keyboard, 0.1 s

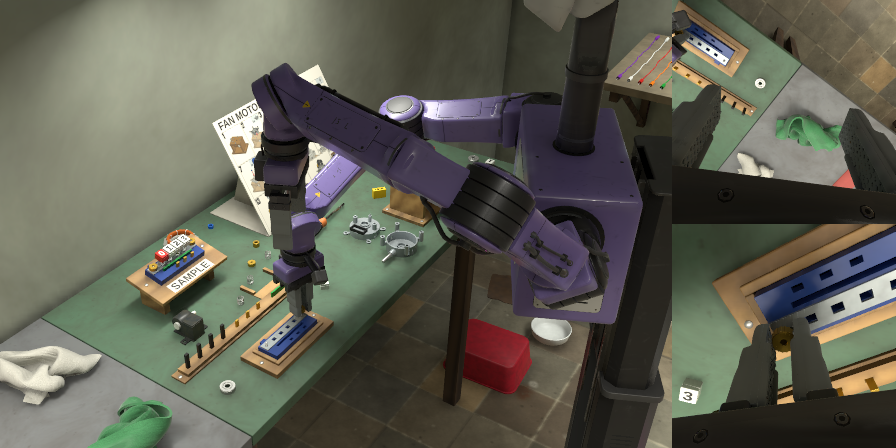R -84 1044 1269, 0 100 0, -76 0 -65, 16. L -78 677 1025, 0 100 0, -15 0 -99, 94. Base. Camera 1916, -1 55 83, 100 1 0

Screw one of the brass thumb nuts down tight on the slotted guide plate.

R> f1 x16
